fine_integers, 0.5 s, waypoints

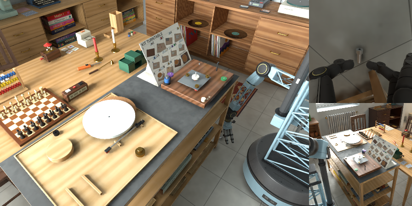R 50 591 68, -12 0 -99, -46 -88 5, 31, tips 0 -29 158, 30 124 157, 0 26 160, -30 125 157. Base. Camera -1369 103 1709, 53 52 -67, 70 -72 -1
5047,59092,6783,30182,-7499,-1877,3101,0,-2878,15754,3034,12443,15729,0,2553,15971,-3034,12452,15719,0,0,0

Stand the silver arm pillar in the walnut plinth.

4218,59652,2866,30222,-7593,-1755,3165,0,-2841,15698,3034,12469,15716,0,2685,15995,-3034,12472,15593,6,-1,2
